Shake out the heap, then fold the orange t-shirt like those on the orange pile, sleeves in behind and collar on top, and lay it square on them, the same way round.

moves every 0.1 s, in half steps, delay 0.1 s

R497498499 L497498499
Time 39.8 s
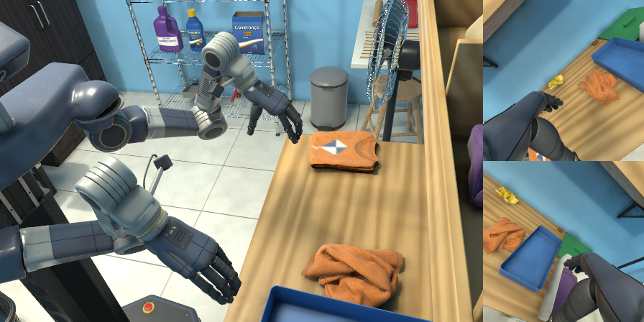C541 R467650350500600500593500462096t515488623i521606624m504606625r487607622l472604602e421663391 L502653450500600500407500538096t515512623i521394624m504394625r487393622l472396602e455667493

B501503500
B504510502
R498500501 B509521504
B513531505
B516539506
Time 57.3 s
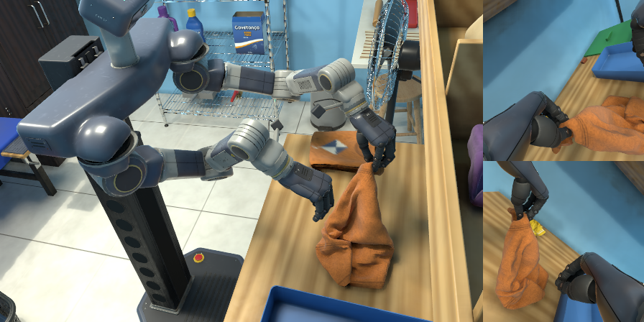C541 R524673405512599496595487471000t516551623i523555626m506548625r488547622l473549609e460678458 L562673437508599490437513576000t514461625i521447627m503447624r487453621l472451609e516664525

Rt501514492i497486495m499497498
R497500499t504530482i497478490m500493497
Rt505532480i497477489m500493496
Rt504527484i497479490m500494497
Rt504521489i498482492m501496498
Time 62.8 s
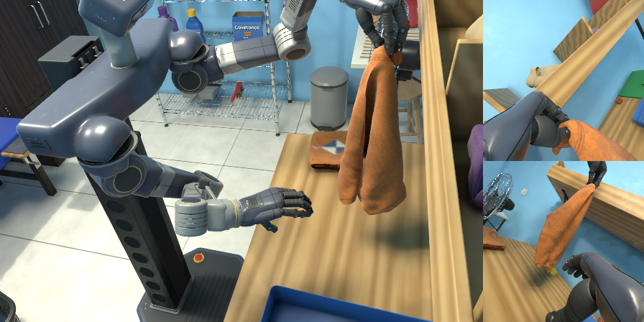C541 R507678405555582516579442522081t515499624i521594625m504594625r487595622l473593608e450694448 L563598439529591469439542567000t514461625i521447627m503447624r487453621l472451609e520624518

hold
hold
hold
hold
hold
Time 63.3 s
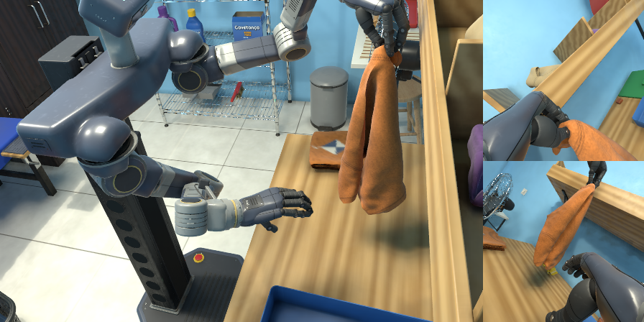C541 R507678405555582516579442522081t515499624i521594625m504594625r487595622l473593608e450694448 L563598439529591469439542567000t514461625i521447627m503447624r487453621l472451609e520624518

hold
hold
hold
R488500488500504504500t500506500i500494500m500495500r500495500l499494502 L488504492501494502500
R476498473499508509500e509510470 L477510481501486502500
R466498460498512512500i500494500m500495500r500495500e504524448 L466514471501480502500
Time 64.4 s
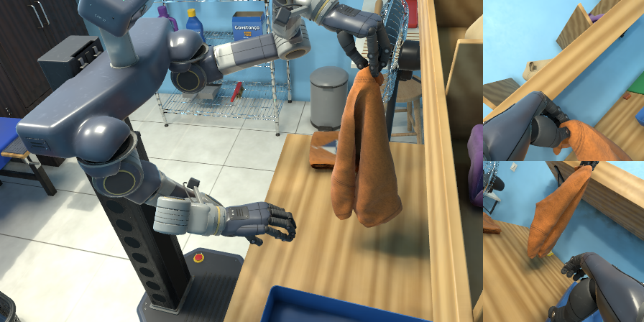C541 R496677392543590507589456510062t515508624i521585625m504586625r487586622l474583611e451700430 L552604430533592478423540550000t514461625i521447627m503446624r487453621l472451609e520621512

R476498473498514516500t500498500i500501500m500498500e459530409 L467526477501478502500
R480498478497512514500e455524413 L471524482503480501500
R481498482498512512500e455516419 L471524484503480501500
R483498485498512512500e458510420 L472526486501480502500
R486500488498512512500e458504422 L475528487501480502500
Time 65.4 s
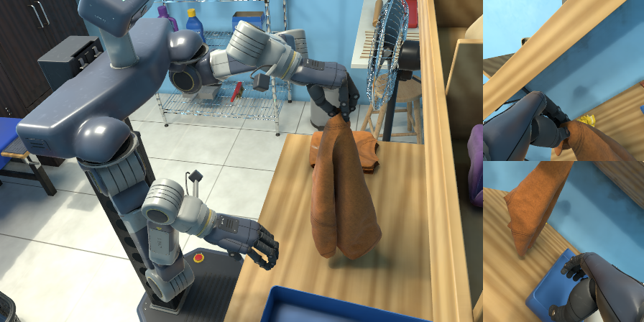C541 R486679380519598498597481486059t515510624i521584625m504584625r487585622l474583611e431706388 L537623420535593494408536516000t513461625i521447626m503446625r487453621l472451609e517619494

R495504498500510511500e475478446 L478548499500482504500e495500483
R496502500501508508500e481480456 L485546506500488504500e499494503
R496500502500504506500 L489544515500496504500e504496516
R499498503500502504500e496488480 L494542522500500506500e508498529
R502498504502504504500e494488476 L497542529500500506500e508496535
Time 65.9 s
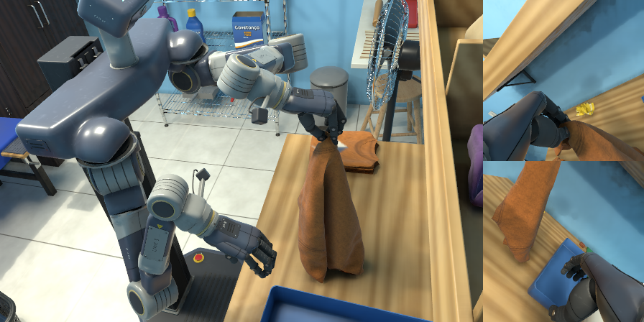C541 R484680379509600498597491478059t515510624i521584625m504584625r487585622l474583611e425701376 L532637420533594499406533503000t513461625i521447626m503446625r487453621l472451609e516620491

R499498503502504504500e495488478 L501542534500500504500e507490543
R498498501e496488480 L503542538500500504500e506484550
R498498501501502502500e496488480 L505540542500500506500e506494550
R499498503502504504500e499486481 L505540543500500506500e508502549
R499498503500504504500e497486482 L507542547500500506500e505496552
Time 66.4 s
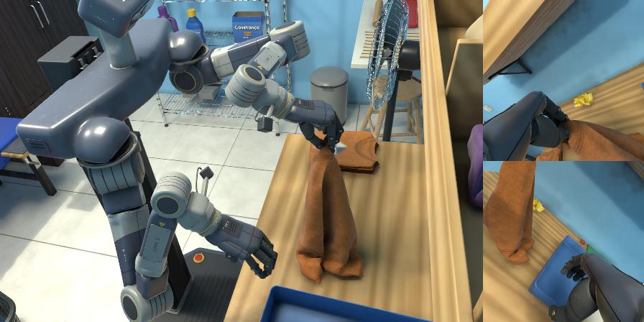C541 R484680379506600499597494476059t515510624i521584625m504584625r487585622l474583611e423698370 L532649429528596499404528504000t513461625i521447626m503446625r487453621l472451609e518618503

R499500503500502504500e497486482 L509542548500500506500e504502555
R499498503502502504500e499486483 L508540549500500506500e505516552
R499498503502504504500e499486483 L507540547500500504500e504524550
Re497486484 L508542544500500504500e502524547
R500498500501504502500 L506542541500500506500e501526543
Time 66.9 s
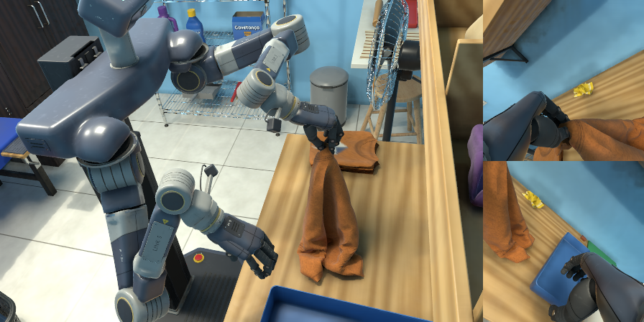C541 R484680379502600500596498473059t515510624i521584625m504584625r487585622l474583611e422694365 L534660440523597499403523504000t513461625i521447626m503446625r487453621l472451609e520620518

R500498500501502502500e500490489 L504542540500502506500e499526544
L503542538500504504500e496522547
L503542538500504504500
L503542538500504504500
L503542538502504504500
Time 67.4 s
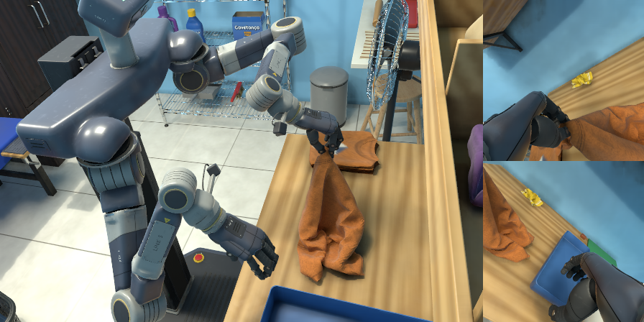C541 R484680379500600500596500471059t515510624i521584625m504584625r487585622l474583611e422692363 L536673452518598499402518506000t513461625i521447626m503446625r487453621l472451609e519627530

L502542536502506504500
L502542536500506504500
L503542538500504504500
L503542538500504504500
L502542536500506504500
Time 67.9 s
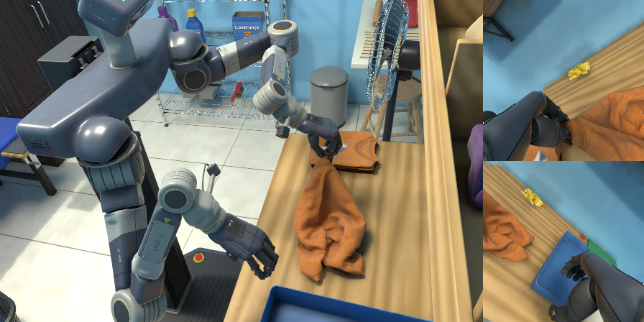C541 R484680379500600500596500471059t515510624i521584625m504584625r487585622l474583611e422692363 L537684461514599499402514510000t513461625i521447626m503446625r487453621l472451609e515634543

L502542536500506504500
L503542538502504504500
L501540534502504504500
L502534530500504504500
L501526523
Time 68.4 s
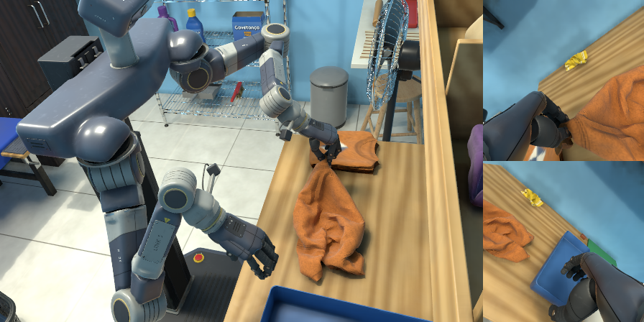C541 R484680379500600500596500471059t515510624i521584625m504584625r487585622l474583611e422692363 L539698472510599499402510515000t513461625i521447626m503446625r487453621l472451609e509641555

L501518517501502502500
L498510510
hold
L498500501
hold
hold
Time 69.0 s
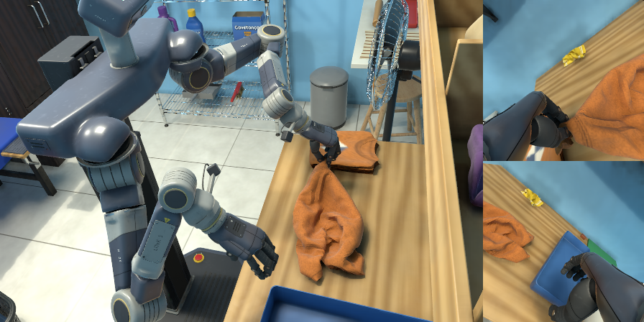C541 R484680379500600500596500471059t515510624i521584625m504584625r487585622l474583611e422692363 L539702475508600499402508517000t513461625i521447626m503446625r487453621l472451609e506643559

hold
hold
R497498503 L501498502
hold
R499498503
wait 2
R505500513t500504500i500496500m500496500r500496500e502488488
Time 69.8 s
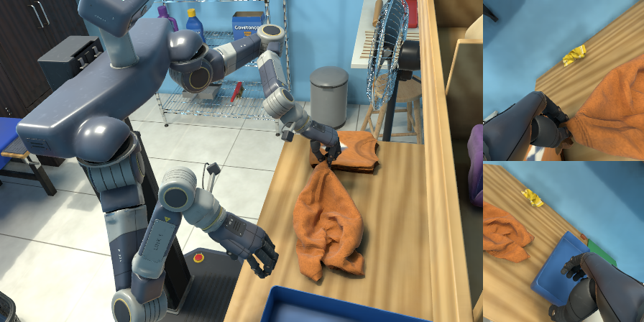C541 R484680379500600500596500471059t515510624i521584625m504584625r487585622l474583611e422692363 L539702476508600499402508517000t513461625i521447626m503446625r487453621l472451609e506643560

R516504528500498500500t500505500i500495500m500495500r500495500l499496498e506478478
R524508542t500505500i500495500m500495500r500495500e512470473
R530512550500496500500t500504500i500496500m500496500r500495500e521466472
R533516551500496500500t500509499i500495500e522462471
R532520550500496500500t500502500i500498500m500498500r500498500e525460472
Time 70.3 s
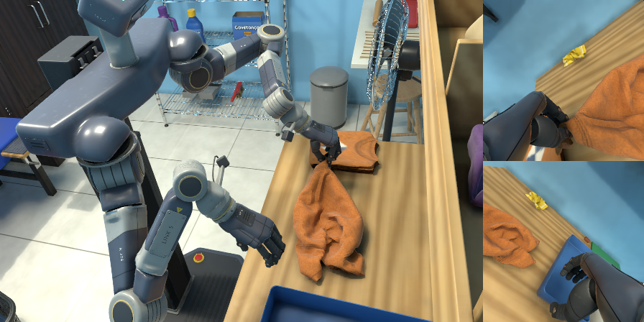C541 R489681386500600500596500472050t515514624i521579625m504579625r487580622l473579609e425686357 L539702476508600499402508517000t513461625i521447626m503446625r487453621l472451609e506643559

R531522548502496499500t500511499i500494500m500496500e527460476
R530524546502496499500t500497500i500501500m500499500e532474489
R529524544500496500500e536492504
R529526544500496500500m500502500e537504515
R528528540502496499500m500501500e531508517
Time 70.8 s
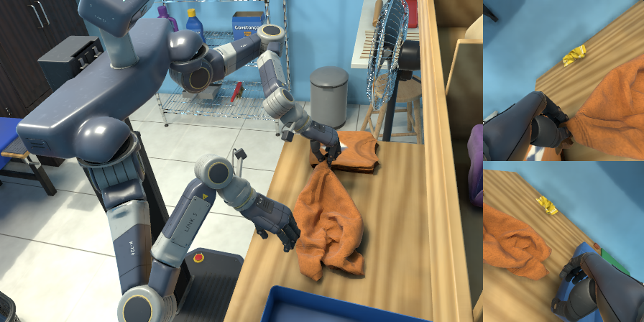C541 R499689401499600500597501477042t515519624i521576625m504576625r487578622l473579609e434678353 L539702476508600499402508517000t513461625i521447626m503446625r487453621l472451609e506643560

R529530538501494497500
R527532534499494498500
R527536534500496500500
R527540532500496500500
R526544530500494500500
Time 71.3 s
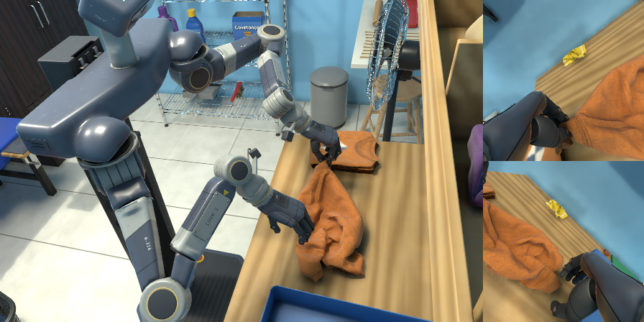C541 R508698411499600500598501481045t515517624i521577625m504577625r487578622l473579609e442681358 L539702476508600499402508517000t513461625i521447626m503446625r487453621l472451609e506643560

R524542525
R519538520501496497500e498522520
R514530513
R508520509
R502510506500498500500
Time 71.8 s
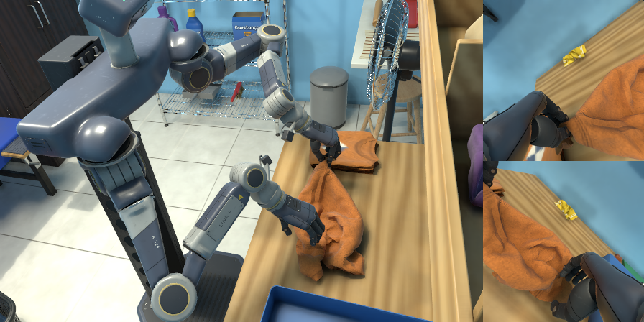C541 R514709417500600500599500485045t515517624i521577625m504577625r487578622l473579609e443685363 L539702476508600499402508517000t513461625i521447626m503446625r487453621l472451609e506643560

hold
hold
hold
hold
R500506496t500503500i500497500m500497500r500497500l500497500
R501514493t500509500i500495500m500498500
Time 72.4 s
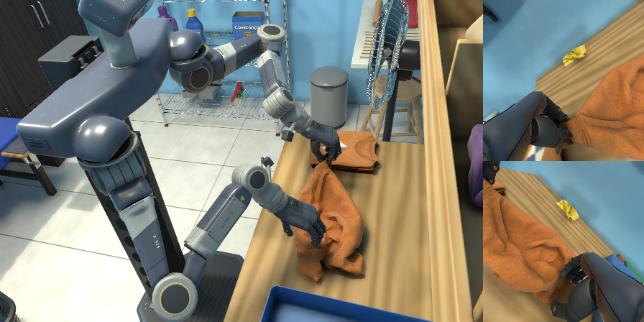C541 R515710418499600500599501486045t515517624i521577625m504577625r487578622l473579609e443686363 L539702476508600499402508517000t513461625i521447626m503446625r487453621l472451609e506643560

R501524491t500503500i500497500m500497500
R502530488499498498500t501512498i500494499m500497499
R501530487499496498500t500497500i500501500m500499500
R501530487
R502528488502498499500
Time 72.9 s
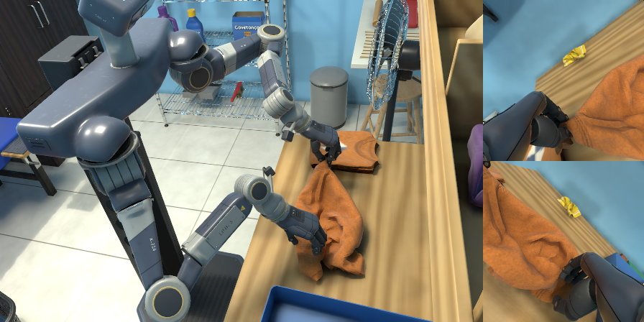C541 R516717415500600500599500487031t516526623i521571625m504573625r487575622l473576609e438688363 L539702476508600499402508517000t513461625i521447626m503446625r487453621l472451609e506643560

R501524491
R500518494
R500512494e496498495
hold
R497500499
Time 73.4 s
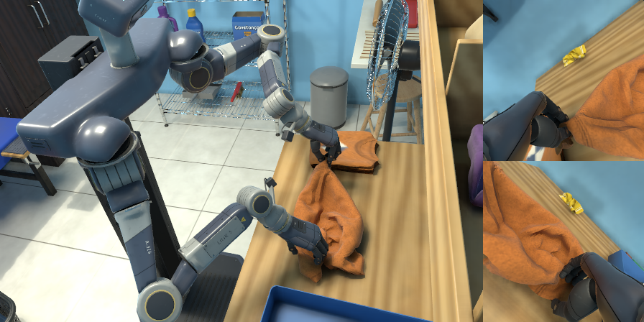C541 R516723413500600500599500488039t515520624i521574625m504573625r487575622l473576609e434690363 L539702476508600499402508517000t513461625i521447626m503446625r487453621l472451609e506643560

hold
R498500501
hold
R498502501
R498504501
R497504499
R497504499
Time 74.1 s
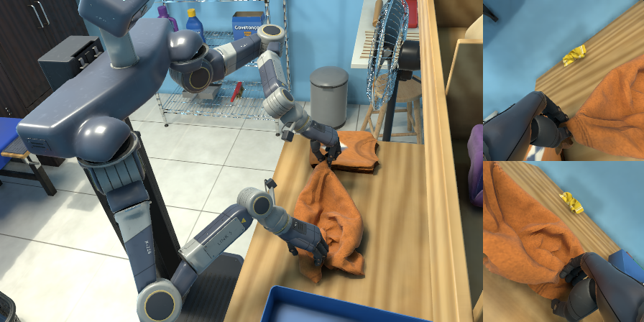C541 R517724413500600500599500488039t515520624i521574625m504573625r487575622l473576609e433690363 L539702476508600499402508517000t513461625i521447626m503446624r487453621l472451609e506643560

R498506501
R498506501
R500506500
R500506500
R498506501500498500500
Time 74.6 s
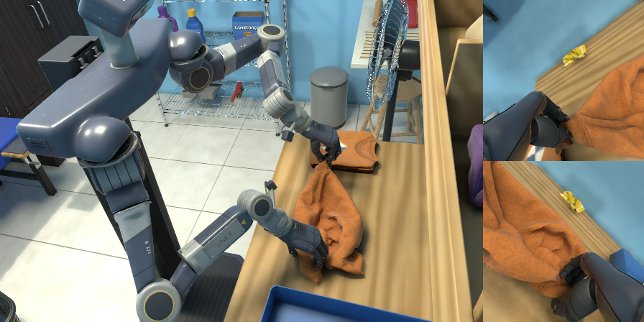C541 R517726413500600500599500488039t515520624i521574625m504573625r487575622l473576609e433690363 L539702476508600499402508517000t513461625i521447626m503446624r487453621l472451609e506643560

R497506499
hold
Rm500501501
hold
Ri501500500m500502501
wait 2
Rt500504501i500496501m500496501r500495500l500494500
Ri500496500
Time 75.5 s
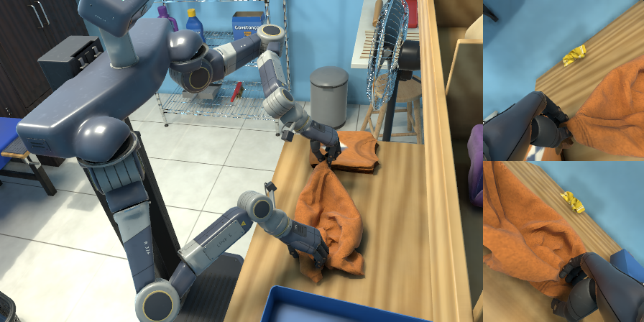C541 R517726413501600500599499489039t515520624i521574625m504573625r487574622l473576609e432691363 L539702476508600499402508517000t513461625i521447626m503446624r487453621l472451609e506643559

Rt500504500i500495500m500496500r500495500l500494500
Rt500505500i500493500m500495500r500495500l500495500
Rt500505500m500495500r500495500l500495500
R496506502i500494500r500495500l500495500
Rt500505500i500493500m500496501r500495500l500495500
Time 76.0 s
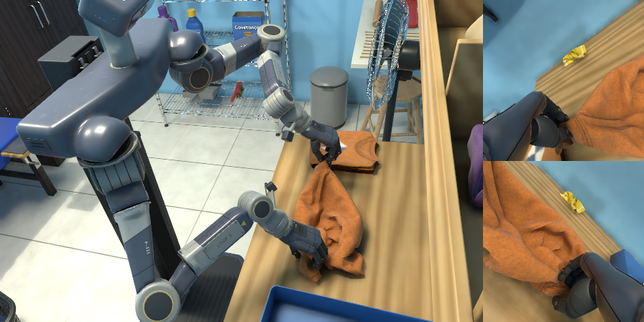C541 R517726413501600500599499489026t515526625i521566626m504567625r487567622l472568609e432691363 L539702476508600499402508517000t513461625i521447626m503446624r487453621l472451609e506643560

Rt500505500i500493500m500496501r500495500l500496500
Rt500505500i500493500m500496501r500495500l500496500
R494506500t500505500i500492499m500495500r500495500l500496500
Rt499506499i500492499m500495500r500495500l500496500
Rt499506499i499492499m500496500r500494500l500496500
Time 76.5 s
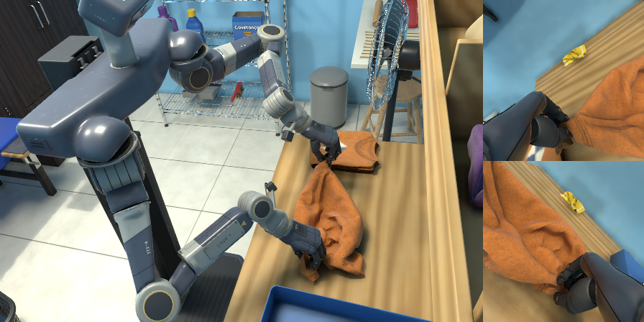C541 R517726413501600500599499489012t516532625i522558626m504561625r487560622l472561609e432691363 L539702476508600499402508517000t513461625i521447626m503446624r487453621l472451609e506643560

Rt500506500m500496501r500494500l500496500
Ri500493499m500496501r500494500l500496500
Rt501505500m500496501r500494500l500496500
R496508502t500508499i500494498m500496500r500494500l501495500
Rt501509498m500499500l501494500
